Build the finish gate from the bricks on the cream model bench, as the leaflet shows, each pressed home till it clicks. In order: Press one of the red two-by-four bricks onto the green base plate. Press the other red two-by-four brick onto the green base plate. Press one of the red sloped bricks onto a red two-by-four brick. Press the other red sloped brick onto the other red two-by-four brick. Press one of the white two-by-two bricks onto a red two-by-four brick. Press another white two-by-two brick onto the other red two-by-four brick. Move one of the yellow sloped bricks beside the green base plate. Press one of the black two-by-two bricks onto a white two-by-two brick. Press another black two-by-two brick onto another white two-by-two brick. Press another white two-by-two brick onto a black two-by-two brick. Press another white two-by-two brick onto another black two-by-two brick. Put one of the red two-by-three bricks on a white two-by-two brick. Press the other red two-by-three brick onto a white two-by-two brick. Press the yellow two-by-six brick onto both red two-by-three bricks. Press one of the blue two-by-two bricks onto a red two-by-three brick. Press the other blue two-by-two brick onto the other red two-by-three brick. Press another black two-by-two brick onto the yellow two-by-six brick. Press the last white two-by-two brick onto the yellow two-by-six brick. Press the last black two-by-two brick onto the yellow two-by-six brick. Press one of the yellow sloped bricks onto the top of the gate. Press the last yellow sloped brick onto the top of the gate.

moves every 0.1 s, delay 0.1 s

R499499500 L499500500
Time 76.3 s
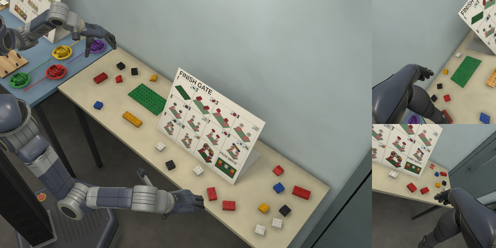C553 R497786374500600500590500544096t515488623i521606624m504606625r487607622l472604602e414777376 L411765539500600500410500456096t515512623i521394624m504394625r487393622l472396602e330761553

hold
Ri501500500r500489501l500498501
Ri502500500m501500500r500458494l502476507
Rm502500500r502437467l506446496
Rm502500500r503451448l507440468
Ri501500500r502479458l505463455
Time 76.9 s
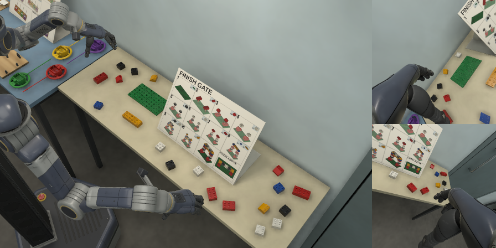C553 R497786374500600500590500544096t515488623i523605624m505606625r488560612l474575609e414777376 L411766539500600500410500456096t515512623i521394624m504394625r487393622l472396602e330761553

Rl501490466
hold
Rt500501500i500499500m500499500r500501495l500501494
R500504496499498499500t500509501i500488501m500491500 L495496503499498499500
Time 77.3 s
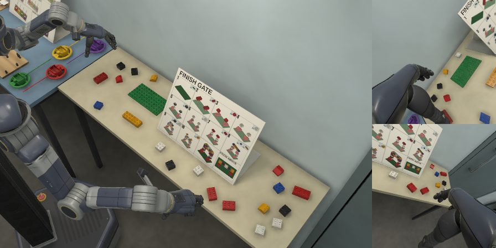C553 R497786374500600500590500544096t515488623i524605624m506606625r490539570l478538563e414777376 L411766539500600500410500456096t515512623i521394624m504394625r487393622l472396602e330761553

R501512489497494498500t500512501i500485501m500488500l501501498 L489492509499494498500
R502520482495490498500t500515501i500487500m500488500 L483489516499493497500
R504527477495488497500t500513500i500489500m500488500 L478489521499496498500
R504529477495487496500t500513500i500488500m500488500 L475491523499501499500
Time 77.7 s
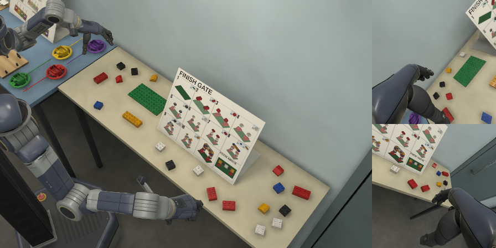C553 R499793368502600495584501554073t515503624i524589625m506593625r490540566l479539560e413777375 L406762545503600499414502449096t515512623i521394624m504394625r487393622l472396602e323761552

R503529479495488496500t500513500i500488500m500488500 L476492523500506501500
R503524483495490497500t500505500i500495500m500489500 L481494520502510502500e480494499
R502518488496493497500t500503500i500497500m500495500 L486496515502511502500
R501511493498496498500t500503500m500497500 L491498509501508502500
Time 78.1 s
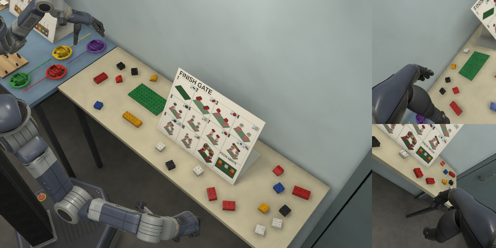C553 R500804360508599489575501566048t515515624i524577625m506579625r490540566l479539560e412776373 L398759553502600499410501457096t515512623i521394624m504394625r487393622l472396602e316761550

Rt500503500i500497500m500498500
Rt501512498i500493499m500493498r500500498l500500498
Rt500503500i500498500m500498500r500500499l500500499
Rt500498500i500502500m500502500r500500501l500500501
